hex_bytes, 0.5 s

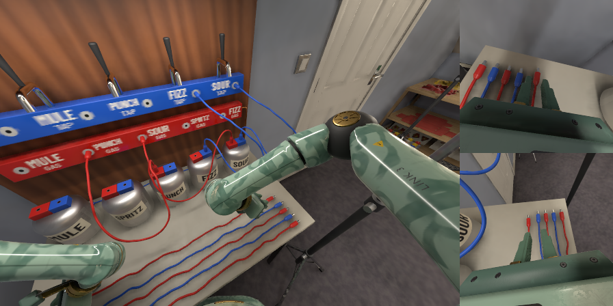R 108 479 266, 61 72 34, 56 -8 -82, 20. L -448 564 7, -70 61 -37, -48 -1 88, 20. Base. Camera 615, 0 69 72, 100 0 0

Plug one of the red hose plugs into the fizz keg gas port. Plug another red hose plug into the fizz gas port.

754694C4C7879A99A7D0F800800800800800800D0C800800800
